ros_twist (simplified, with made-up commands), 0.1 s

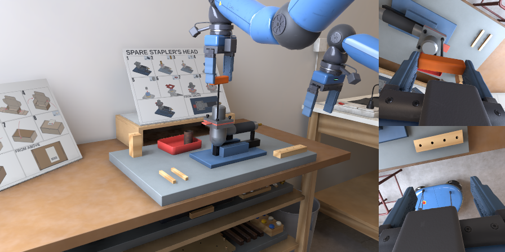R 490 -165 203, 20 -1 -98, -3 -100 0, 94. L 651 106 298, 0 0 -100, -24 97 0, 75. Base. Camera -100 740 419, 79 -56 -27, -57 -82 2

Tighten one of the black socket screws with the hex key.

right_twist: {linear: {x: 0.000, y: 0.000, z: 0.000}, angular: {x: 0.00, y: 0.00, z: 0.00}}
right_gripper: {position: 0.094}
left_twist: {linear: {x: -0.003, y: 0.001, z: 0.001}, angular: {x: -0.01, y: 0.01, z: 2.02}}
left_gripper: {position: 0.065}
cmd_vel: {linear: {x: 0.000, y: 0.000}, angular: {z: 0.00}}
